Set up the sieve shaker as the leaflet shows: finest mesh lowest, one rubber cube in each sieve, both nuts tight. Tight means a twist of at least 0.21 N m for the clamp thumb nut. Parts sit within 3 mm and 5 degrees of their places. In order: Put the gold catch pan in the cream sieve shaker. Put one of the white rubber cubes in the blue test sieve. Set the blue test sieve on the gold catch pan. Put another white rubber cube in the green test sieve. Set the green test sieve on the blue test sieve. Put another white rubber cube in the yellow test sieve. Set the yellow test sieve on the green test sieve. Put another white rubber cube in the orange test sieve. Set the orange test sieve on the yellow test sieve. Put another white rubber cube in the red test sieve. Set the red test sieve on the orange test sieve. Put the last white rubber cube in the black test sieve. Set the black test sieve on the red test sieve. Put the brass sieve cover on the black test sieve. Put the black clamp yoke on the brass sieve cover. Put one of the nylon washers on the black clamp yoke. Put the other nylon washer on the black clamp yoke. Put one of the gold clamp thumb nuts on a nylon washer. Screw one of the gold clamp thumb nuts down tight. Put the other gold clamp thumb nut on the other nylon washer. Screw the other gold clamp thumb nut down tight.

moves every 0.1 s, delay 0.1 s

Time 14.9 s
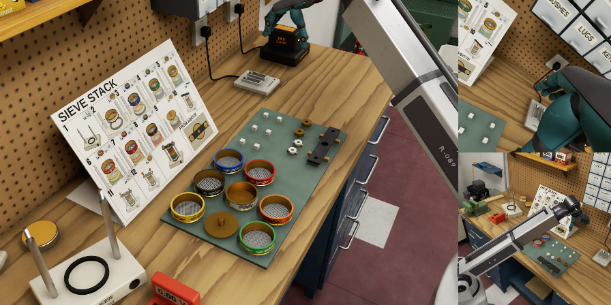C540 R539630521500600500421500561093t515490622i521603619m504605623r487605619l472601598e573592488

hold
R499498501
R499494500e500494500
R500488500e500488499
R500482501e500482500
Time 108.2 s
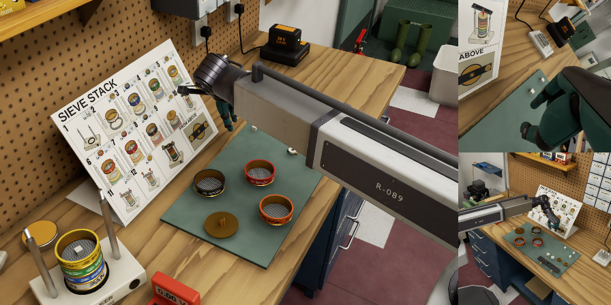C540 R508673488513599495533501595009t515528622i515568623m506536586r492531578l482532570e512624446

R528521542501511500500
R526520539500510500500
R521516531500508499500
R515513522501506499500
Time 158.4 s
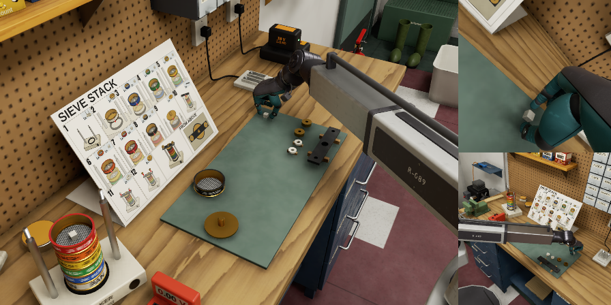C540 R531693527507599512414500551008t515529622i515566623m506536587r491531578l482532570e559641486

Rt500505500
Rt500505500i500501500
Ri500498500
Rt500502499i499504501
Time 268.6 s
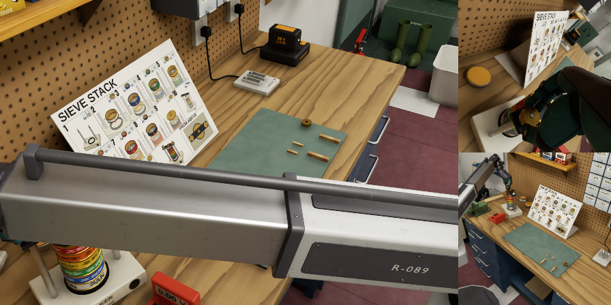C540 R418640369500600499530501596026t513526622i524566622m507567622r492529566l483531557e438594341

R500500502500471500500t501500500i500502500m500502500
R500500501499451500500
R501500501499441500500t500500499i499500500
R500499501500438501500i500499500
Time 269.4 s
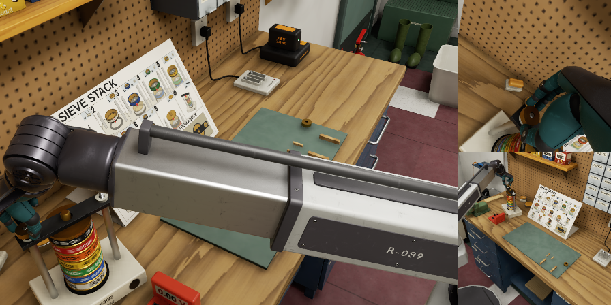C540 R418640369502600500407502536029t515525621i523567622m507569622r492529567l483531558e469594358

R500499501498438501500
R500499501498438501500l500500502
R500499501498438501500r500501501l500500502
R500499502497443501500t500501501i500503501m500500501r499502509l499502510
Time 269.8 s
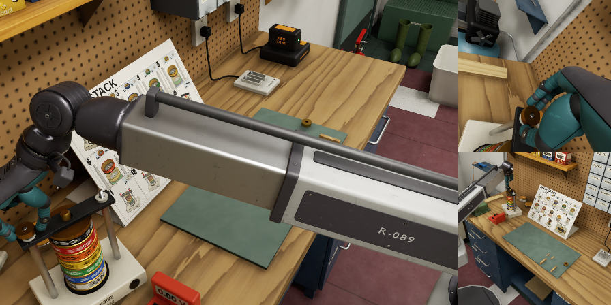C540 R418640368501600501413501450030t515524621i523568622m507570622r492529570l483530561e464594378

R500499502497464501500t500505501i500500501m500496501
R500499501498488500500t500505500i500499500r499502506
R501499501499503499500t500506500i500495500m500496500
R500499501500511500500t501505499i500498500m500499499
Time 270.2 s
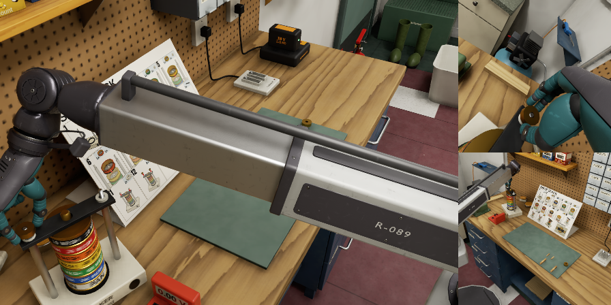C540 R418640369500600500432500426026t514526622i523568623m507567623r491531578l482532570e458594384

R500500501500529500500t502509497i500497499m499497498r500499496l501500498
R500500501500549499500t502511496i499497499m499496498l502499496
R501500500500560499500t502512496i499495499m500496498r500499496
R500499500501561500500m500496499r500499496l502500496
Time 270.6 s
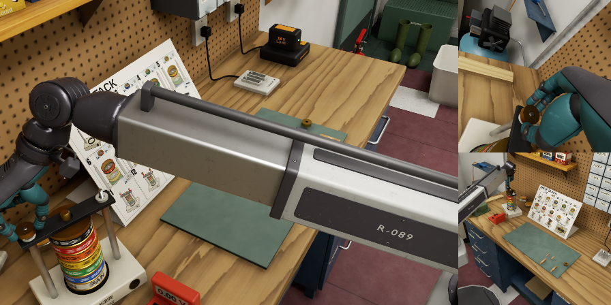C540 R418640369502600499402502479023t514528622i523567623m506566622r491531575l483531567e467595372

R500499500502562501500r500499496l501499496
R499499501502562501500t503510497r500499496l501499496
R499499501502562500500r500499496l501499496
R499499502501562500500r500499496l501500497
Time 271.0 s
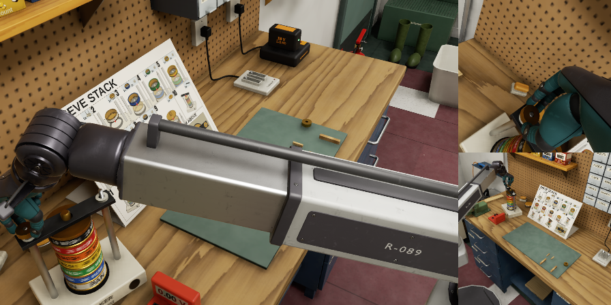C540 R418640369501600498416502554023t514528622i523567623m506566622r492530572l483530562e469595357

R500499502501562500500r500499496l501500497
R500499502502562499500t503511497r500499496
R499499502502562498500
R499499502501559498500t502509498i500496499m500498499r500500497l500501499
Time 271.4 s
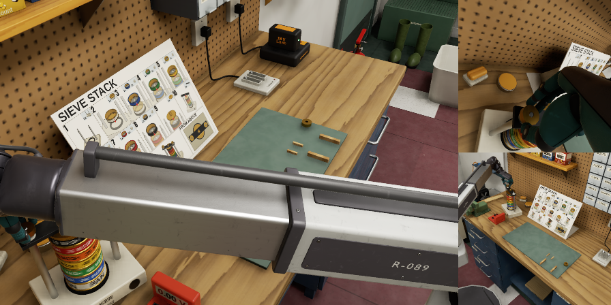C540 R419640369499600499500501600023t514528622i523566623m506565622r492528568l484530558e447594341

R500499502501536499500t501503500i500499500m500499500r500501500l500500501
R500499502501511499500t501500500i500501500m500501500r500500501
R500499502500497499500t501500500
R500499502500490499500t501500499i500502500m500501500r500500501
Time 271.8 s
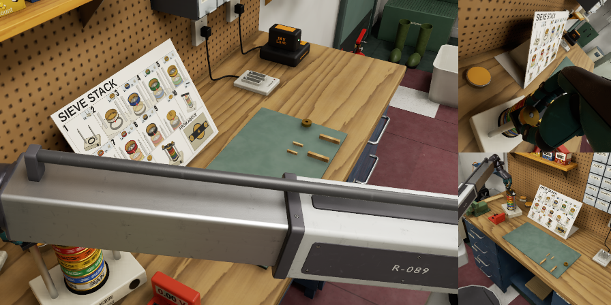C540 R419640369500600500529500596026t513526622i524567623m506566623r492529568l483530559e439594341

R500500502499471500500t501500499i500502500m500502500
R500500501499451500500t501499499i500503500m500503500
R501499501500441500500t500498500
R500499501500438501500t500499500
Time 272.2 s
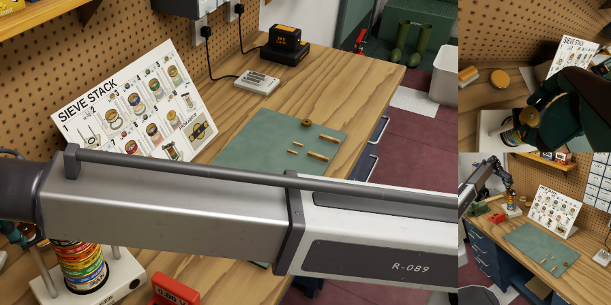C540 R418640369501600499470501595031t514524622i524570623m506569623r492529569l484530559e454594343

R500500500499437501500
R500500500499438501500m500501500r500501503l500500503
R501499500498438502500r499502505l499501508
R501499501498439502500t501500500m500501500r499502505
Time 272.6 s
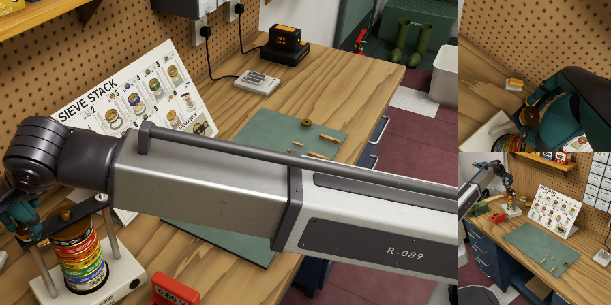C540 R418640368502600500407502536032t514524622i524570623m506570623r492530572l483530562e469595358

R500499502498438502500r499502504l500501504
R500500501498438501500m500501500r500501503l500501502
R500500501498437501500i500501500l500501502
R500499501498442501500t500501500i500499500m500499500r500500502l499502505
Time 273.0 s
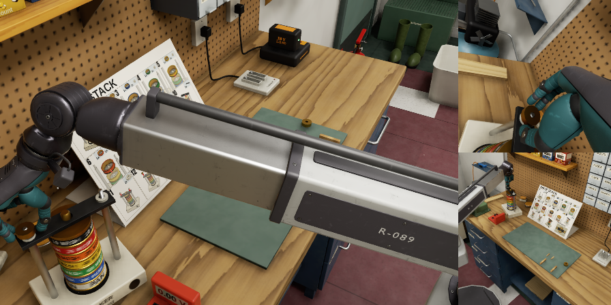C540 R419640368501600501413501450032t515524622i524571623m506571623r491531577l482531567e464595378

R500498502497464500500t500504500i500496500m500496500
R500499501498489500500l500501503
R501499501t500504500i500496500m500496500
Rt500502500i500501500m501500500
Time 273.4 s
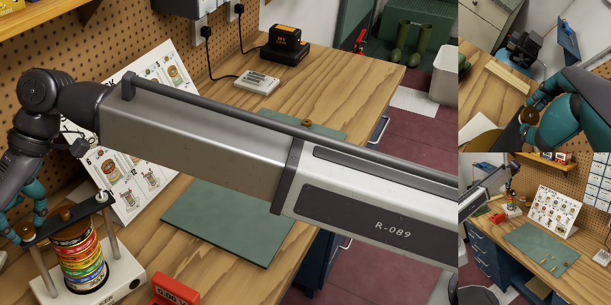C540 R418640368500600500432500427026t515526622i524567623m506567623r491531578l482532570e458595384

Rt501506498i500499499m500499499r500499497l501499499
Rt501510497i499496499m500496498r500499496l501499496
R500500501500504500500t501507498i500497500m499497499l502499496
R500500501500522499500r500499496l502499496
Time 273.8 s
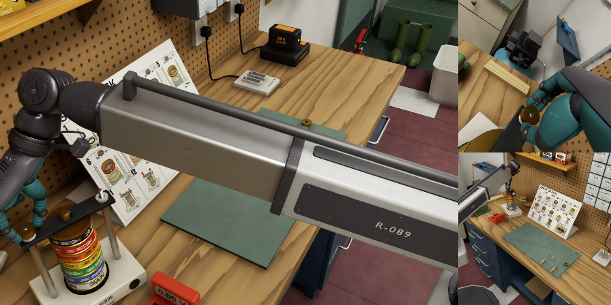C540 R418640369500600500432500427024t515527621i523566622m506567622r491531576l482531568e458594384

R500500501500541499500t501508498i500497500r500499496l502500496
R500500501500551500500t501509498i499496499m500497499r500499496l501499496
R500500501501554501500t502510497r500499496l501499496
R500500501501554500500i499496499m500496499r500499496l500499496
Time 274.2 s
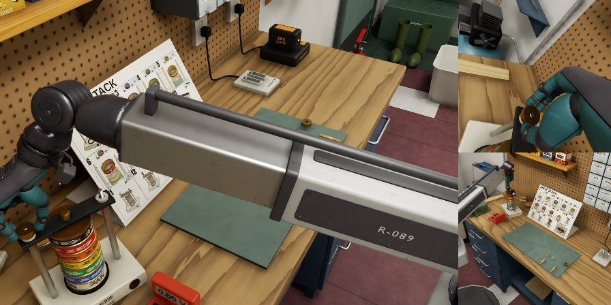C540 R418640369501600499401501486024t514528621i524566623m506566622r491529572l484530562e468595371

R499500501501554500500t502511497i499494499m500495499r500499496
R499500502501554500500r500499496
R500500502502554500500r500500496l501501498
R500500502502554500500r500500496
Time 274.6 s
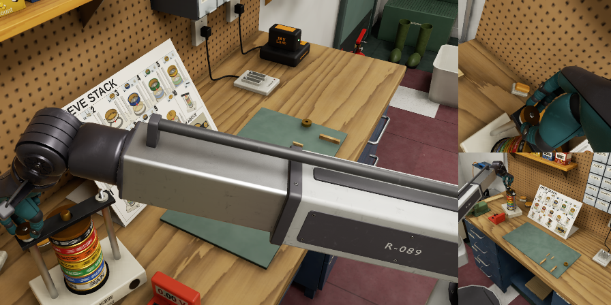C540 R418640369501600498420502560023t515528621i524566623m506566622r492528568l483530558e467595353

R500500502502554499500
R500500502501555499500m500496499r500500496
R500500502501555499500
R500500502501555499500
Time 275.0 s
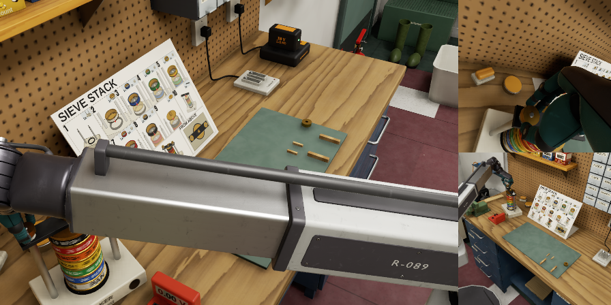C540 R418640369500600498485502599023t515527621i524566623m506565622r492528565l484531556e451594342

R500500502501551498500t501509498i499496499m500497499r500500498
R500499502501531498500t500503500i500499500m500499500r500500499
R500499502501509499500t500499500i500501500m500501500r500500501l500500501
R501500502500497499500l500500501
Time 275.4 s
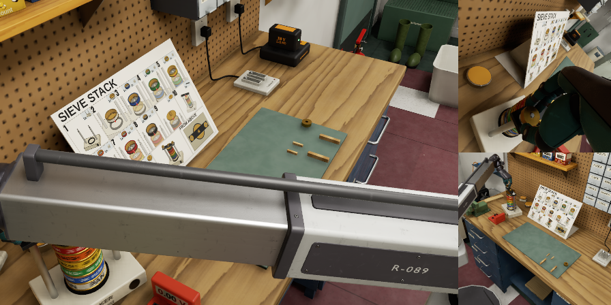C540 R418640369500600500530500595025t514526622i524566623m506566623r492528565l484531556e438594341

R501500502500490499500i500501500m500501500l500500501
R500500502499471500500t501500500i500502500m500501500r500500499l501500500
R500500501499451500500t500499500i500503500m500503500
R501500501499441501500m500502500
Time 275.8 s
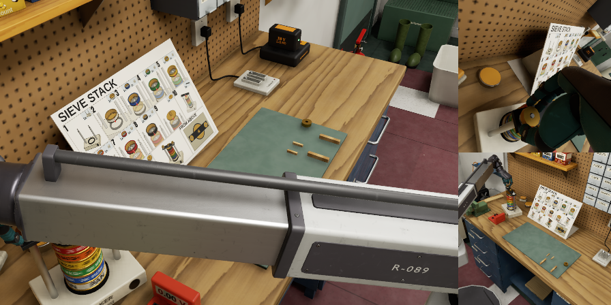C540 R418640369501600499491501600029t515524622i524568623m506568623r492528566l484531556e449594341

R500500500499439501500t500499499i500501500
R500499500499438501500m500501500r499500500l500500501
R500499501499437502500t500501500i500501500r500500503l499500504
R501499501499437502500t500500501m500502500l499500505
